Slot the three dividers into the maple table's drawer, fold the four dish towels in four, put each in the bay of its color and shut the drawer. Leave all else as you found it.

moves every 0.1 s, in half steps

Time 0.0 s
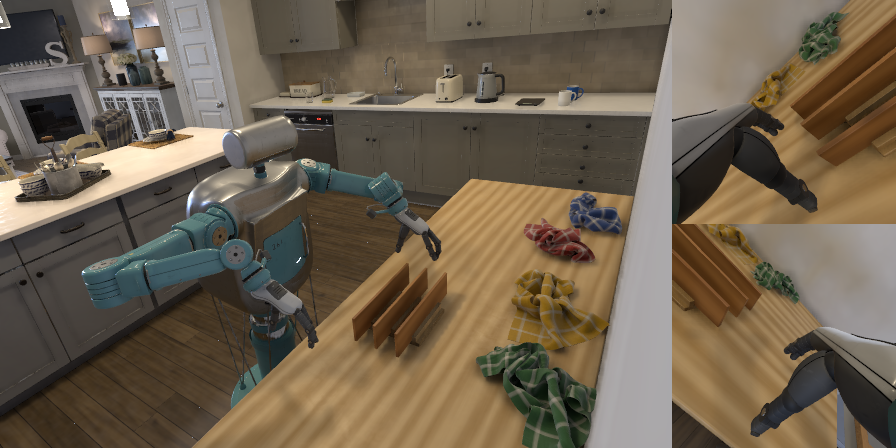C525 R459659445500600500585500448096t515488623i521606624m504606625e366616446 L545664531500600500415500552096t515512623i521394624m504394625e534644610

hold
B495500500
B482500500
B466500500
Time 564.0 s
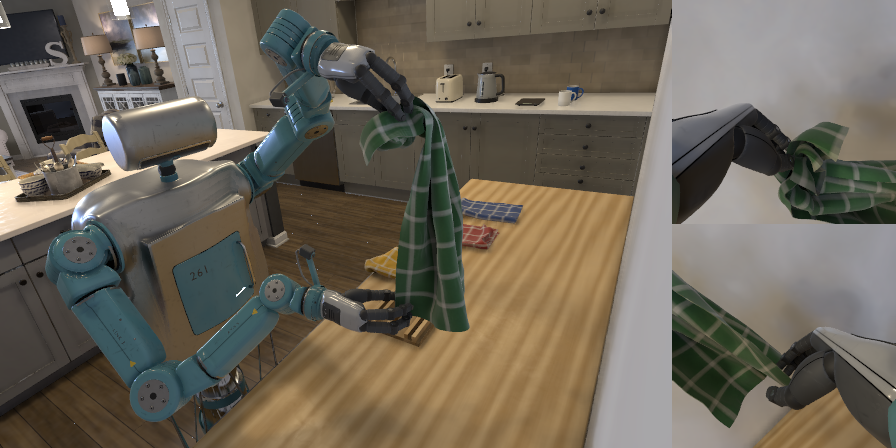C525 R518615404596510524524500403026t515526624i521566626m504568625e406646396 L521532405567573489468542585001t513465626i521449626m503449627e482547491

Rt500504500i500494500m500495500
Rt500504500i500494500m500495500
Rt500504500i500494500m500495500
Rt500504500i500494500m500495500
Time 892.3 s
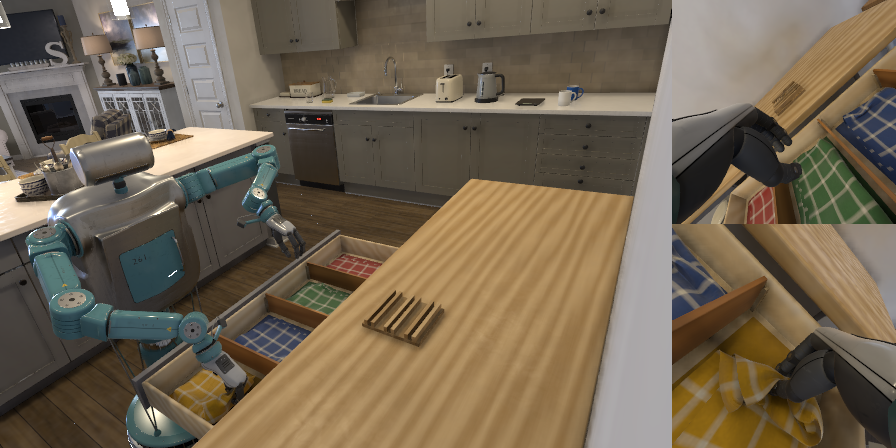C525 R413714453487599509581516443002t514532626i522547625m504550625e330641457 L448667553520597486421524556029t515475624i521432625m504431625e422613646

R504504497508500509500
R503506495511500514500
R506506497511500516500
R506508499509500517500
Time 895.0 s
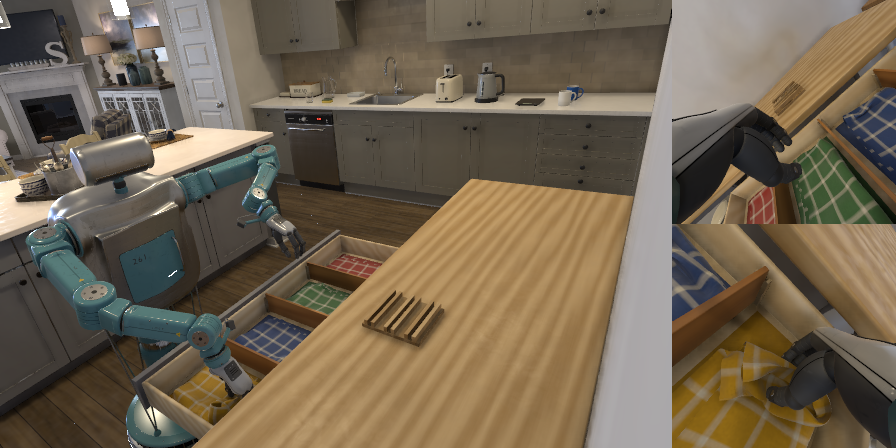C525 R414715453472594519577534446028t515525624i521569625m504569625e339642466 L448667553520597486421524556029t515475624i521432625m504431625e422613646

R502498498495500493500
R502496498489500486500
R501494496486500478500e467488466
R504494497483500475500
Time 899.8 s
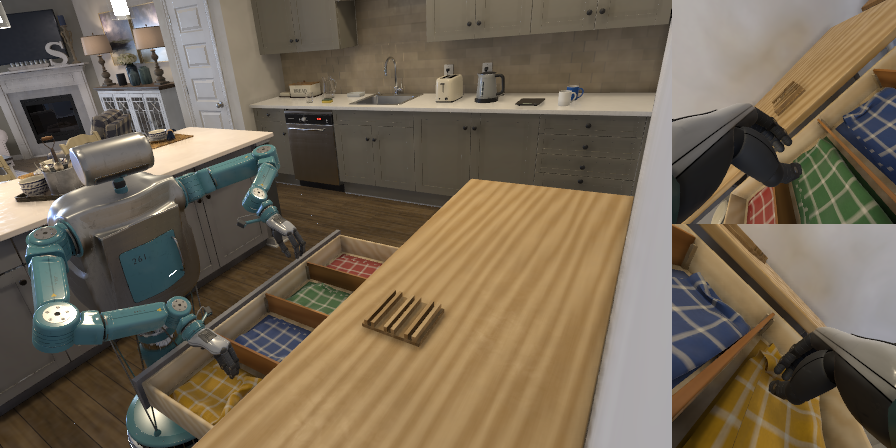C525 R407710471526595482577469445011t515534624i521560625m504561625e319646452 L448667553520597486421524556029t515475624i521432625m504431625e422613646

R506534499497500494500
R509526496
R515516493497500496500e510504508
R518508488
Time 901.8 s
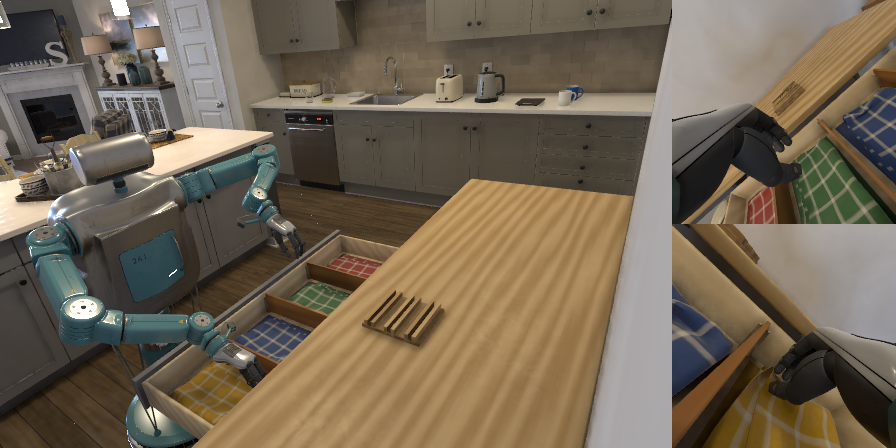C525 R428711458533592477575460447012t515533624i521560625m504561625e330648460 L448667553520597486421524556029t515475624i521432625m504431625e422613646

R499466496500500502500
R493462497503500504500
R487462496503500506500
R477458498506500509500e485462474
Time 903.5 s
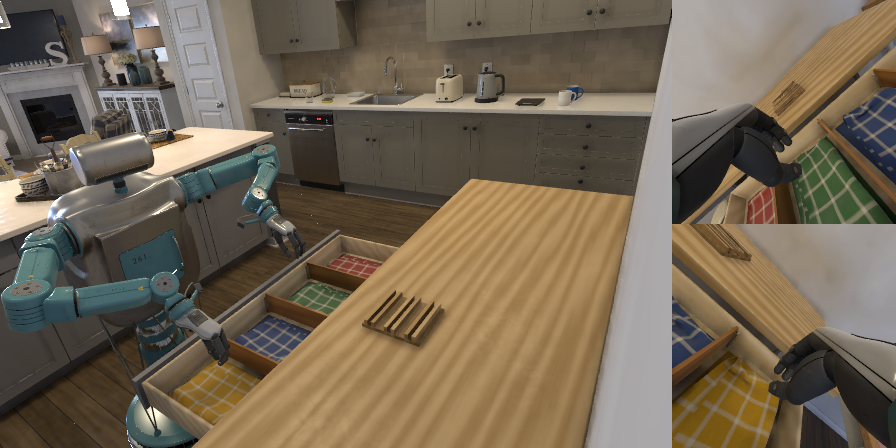C525 R408683457512599491581485443012t515533624i521560625m504561625e316626446 L448667553520597486421524556029t515475624i521432625m504431625e422613646

R498498500500500502500t500494500i500506500m500506500 L500502502495500497500t500506500i500493500m500494500
R492494501502500502500t500488500i500512500m500511500 L502506502493500493500m500493500
R484486503503500504500 L503512506487502486500
R478482504503500506500 L505516507482504481500m500498500
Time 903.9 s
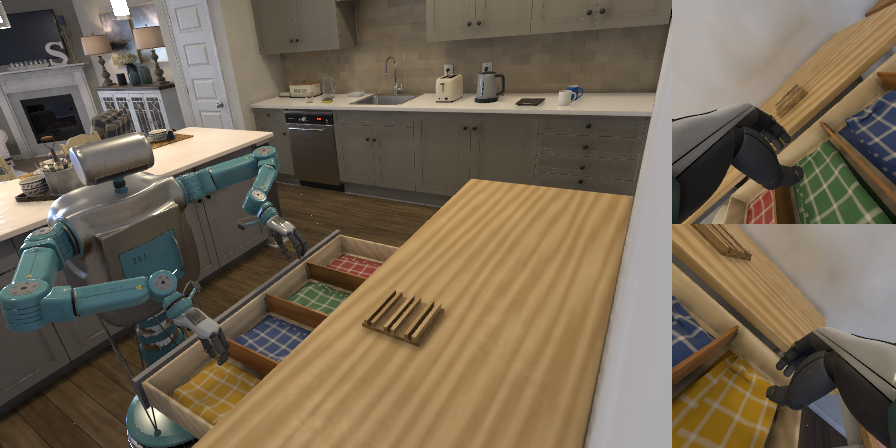C525 R406682458511599492581487443031t515524624i521570625m504570625e315625446 L449668553525595481423531555040t515480624i521425625m504425625e421616648

R475478507503500506500t500498500 L506518509477504478500
R473478507503500506500 L506518509475504478500
R473478507505500505500 L505520507475504478500
R472478505505500505500 L505522507477504476500
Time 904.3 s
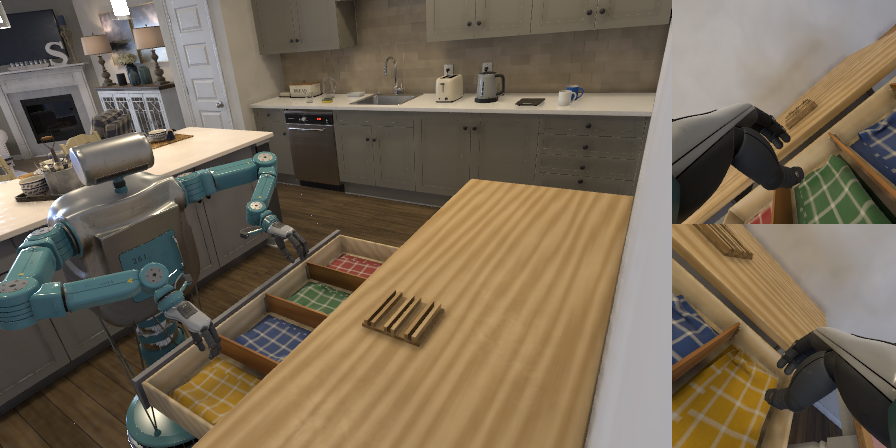C525 R401677459507600495581491442035t515522624i521572625m504572625e311622444 L451672554538585464431552550041t515481624i521425625m504425625e418623654

R472478505503500506500 L506522509477504476500
R472478505503500507500 L504520509475504476500
R473476507503500507500 L500520512477506478500
R472478505503500506500e485480497 L495520517478506480500
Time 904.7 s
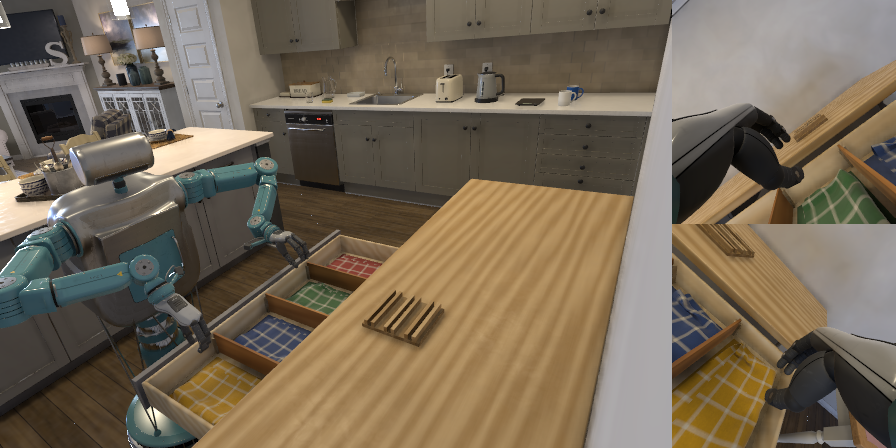C525 R395673461503600498582496442035t515522624i521572625m504572625e307619443 L452676556550570449443571541041t515481624i521425625m504425625e416629657

R474480505505500505500 L483518526481506485500
R475480507505500505500 L470516536484508489500
R474478505503500506500 L458516545486510492500
R474478505503500506500 L451516552489510494500
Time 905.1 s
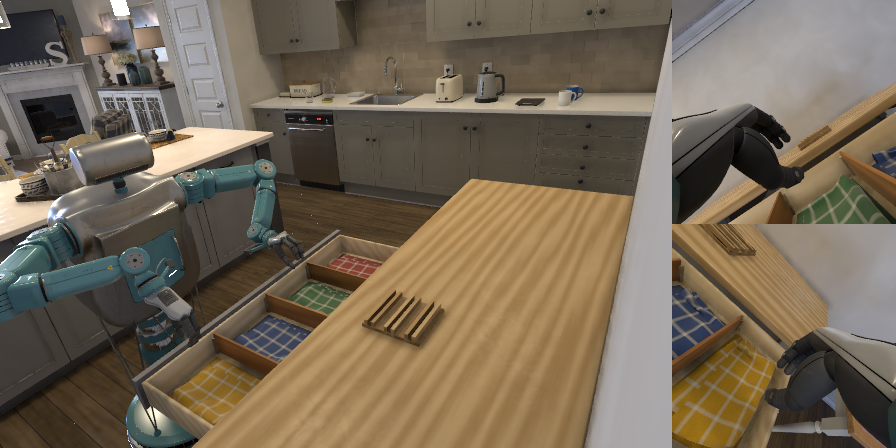C525 R389668462500600500582501442035t515522624i521572625m504572625e303616442 L446679563552559438451580535041t515481624i521425625m504425625e412632662

R474480505503500506500 L447516555489510496500
R476480504503500506500 L445516555489510498500
R477482506505500505500 L445516551492508500500
R478482504503500506500 L446514547496506499500
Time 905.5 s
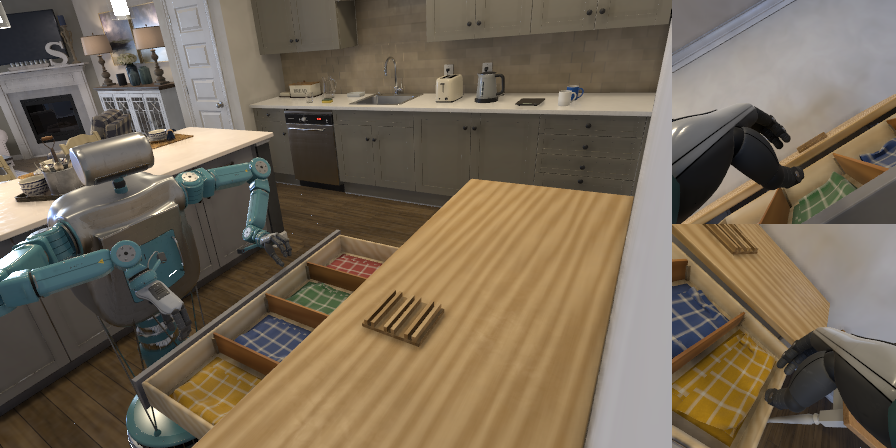C525 R383664463496600503581505442035t515522624i521572625m504572625e300614442 L434682575549553431455583532041t515481624i521425625m504425625e405631670

R480484504503500506500 L447514543498504498500
R481484506503500506500 L448514538
R481486506503500506500 L448516534
R482486503503500504500 L449516532
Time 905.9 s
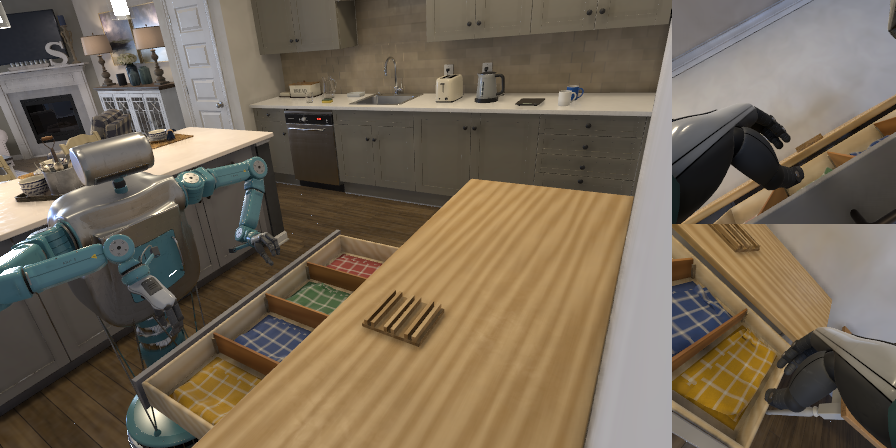C525 R379660465492600505581509443035t515522624i521572625m504572625e298612441 L423685583548552430456584532041t515481624i521425625m504425625e401630673

R482486503503500504500 L454520523
R484486503 L459526512
R488490502502500502500 L465534499e515538481
R490492502503500504500 L469540488
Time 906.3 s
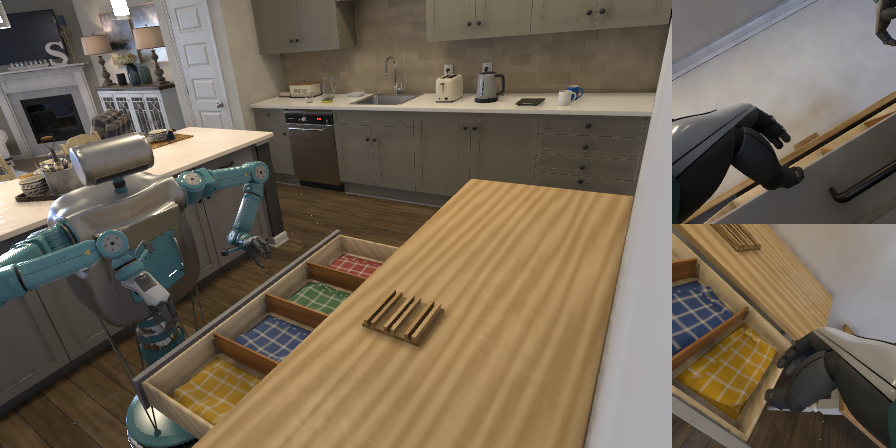C525 R376658465491599507581511443035t515522624i521572625m504572625e295611441 L414690586549552429456584531041t515481624i521425625m504425625e403634671

R490492502 L472544479
R492492501500500502500 L475542474
R492494501500500502500 L477540474
R492494501 L478536472
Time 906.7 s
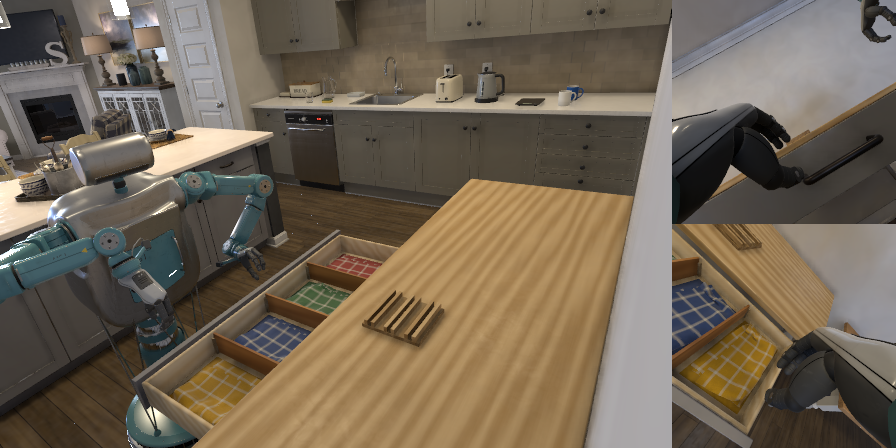C525 R374656466489599508581513443035t515522624i521572625m504572625e294610441 L409699582549552429456584531041t515481624i521425625m504425625e406646664

R494494501500500502500 L482530469
R496496501 L484526468
R496498501 L485520466
R496498501 L487516466
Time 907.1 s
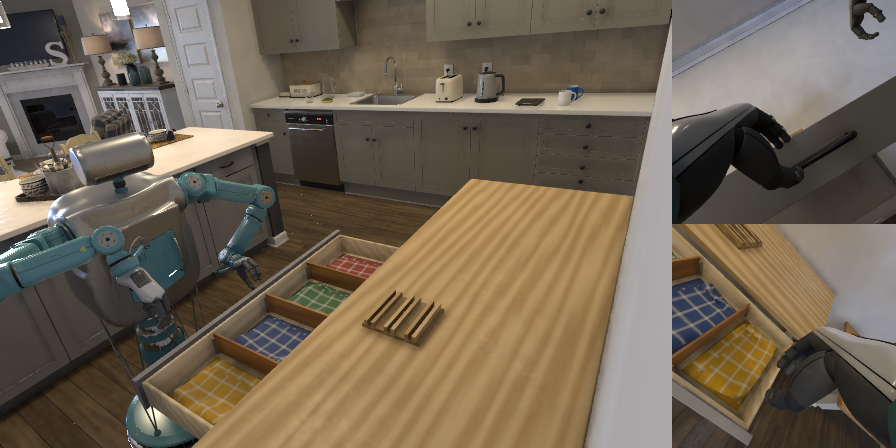C525 R373655466488599508581514443035t515522624i521572625m504572625e294610441 L405705576549552430456584532041t515481624i521425625m504425625e407655657

R496498501502500500500 L489514465
R498498500e496492501 L492512469e507524470
R498498500 L494510477
L495506485
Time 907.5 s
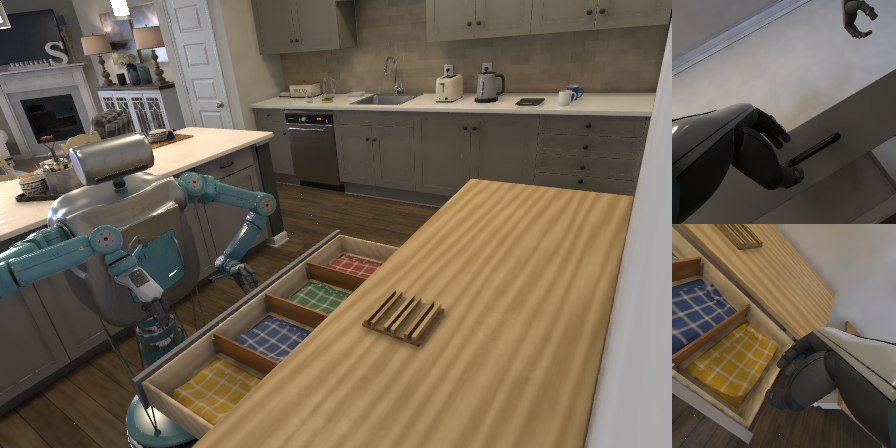C525 R372655466488599509581515443035t515522624i521572625m504572625e293609441 L403708568549552430456584532041t515481624i521425625m504425625e408660651

R500500500500500502500
R500500500
hold
hold
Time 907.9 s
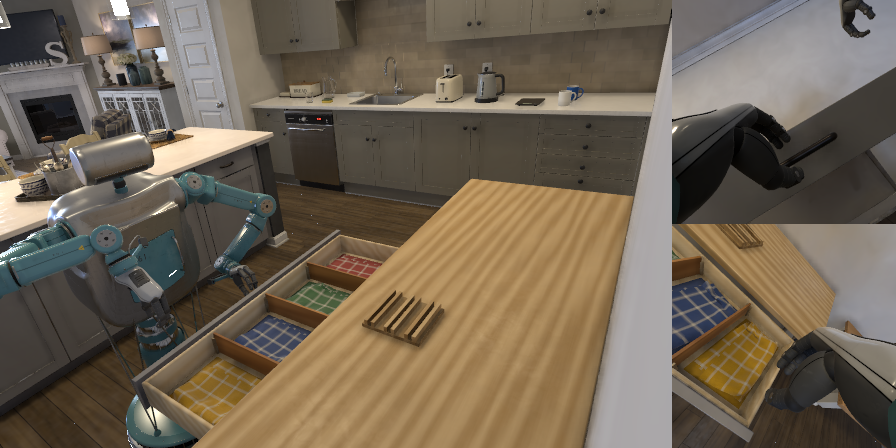C525 R372655466487599509581515443035t515522624i521572625m504572625e293609441 L402708567548552430456584532041t515481624i521425625m504425625e408661651

L501498506t500496500i500505500m500505500
L504494511
L506490523t500499500i500501500m500499500
L510486533t500494500i500503500m500501500
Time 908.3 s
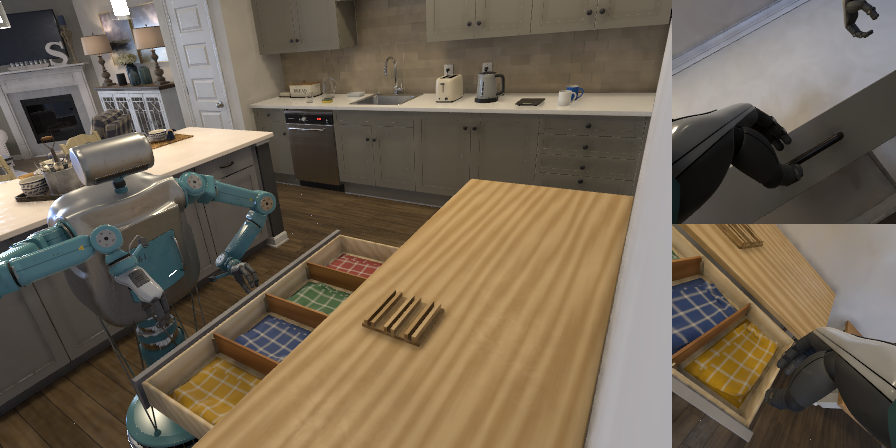C525 R372655466487599509581515443035t515522624i521572625m504572625e293609441 L404707571548552430456584532035t515478624i521428625m504427625e408659653

L513484538t500500501i500501500
L516480540t500498500i500503500
L517474537t501492498i500507498m500505499
L519468535t500501500i499500500m500501500
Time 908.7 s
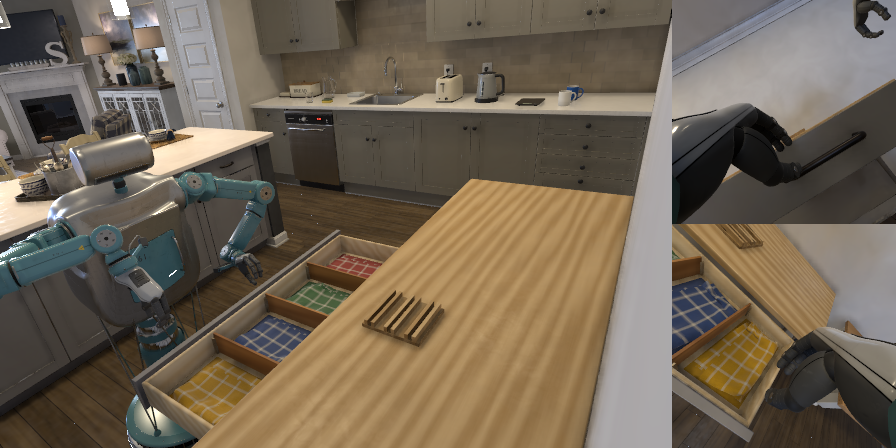C525 R372655466487599509581515443035t515522624i521572625m504572625e293609441 L407702579548552430456584532025t516472623i521434624m504431625e407651660

L523462534t500502500i500498500
L526454532i500496501
L532450527
L534450520
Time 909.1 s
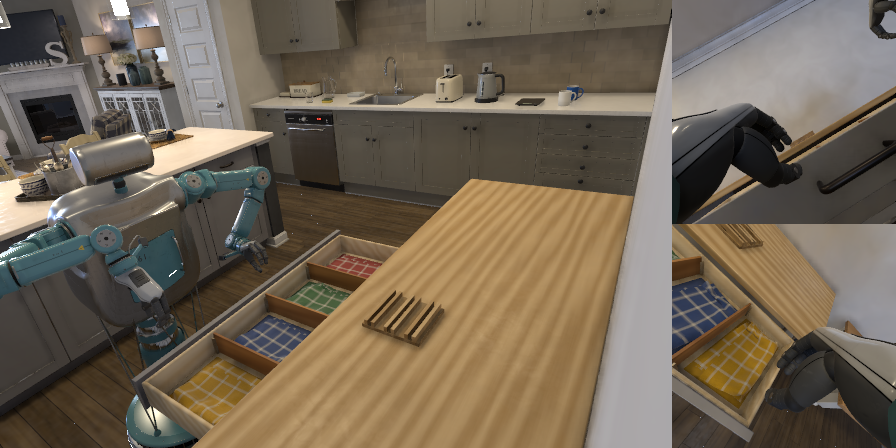C525 R372655466487599509581515443035t515522624i521572625m504572625e293609441 L413692585548552430456584532031t515476624i521430625m504430625e404638669

L542456508
L548462495
L555468477
L561474466
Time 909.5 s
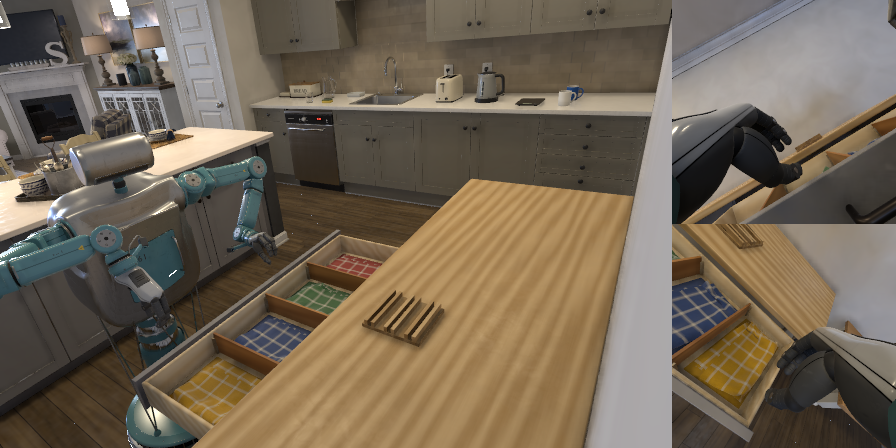C525 R372655466487599509581515443035t515522624i521572625m504572625e293609441 L424684583548552430456584532031t515476624i521430625m504430625e400629673

L565476459502498502500
L567478455507494505500
L567480455514492508500
L567482455518488511500
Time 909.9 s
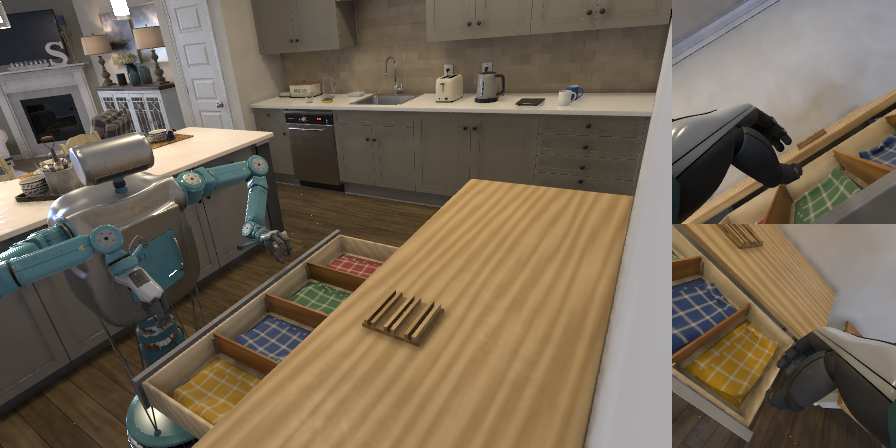C525 R372655466487599509581515443035t515522624i521572625m504572625e293609441 L438680573549559435451580535031t515476624i521430625m504430625e403629671

L567484457523486514500
L563486457526484517500
L552488466524482520500
L538492472518480521500
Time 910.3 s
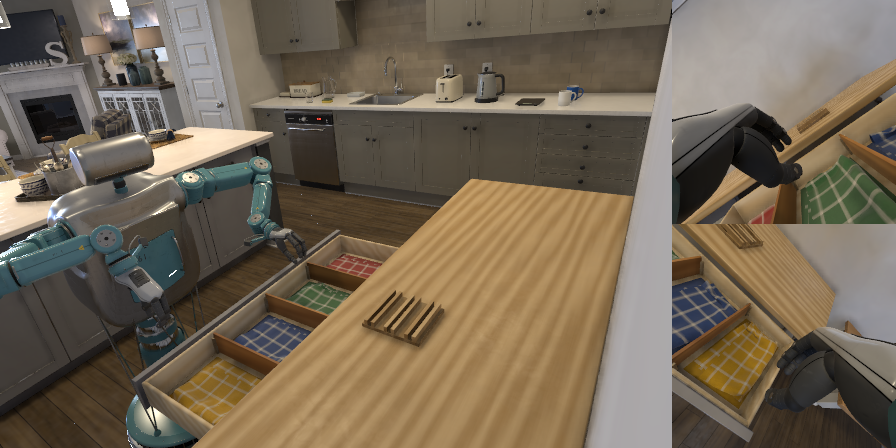C525 R372655466487599509581515443035t515522624i521572625m504572625e293609441 L449678566547573450439568541031t515476624i521430625m504430625e408630667

L524498485514476520500e532500465
L511504494510472520500e530500468
L504504501506470521500
L501508504504470524500
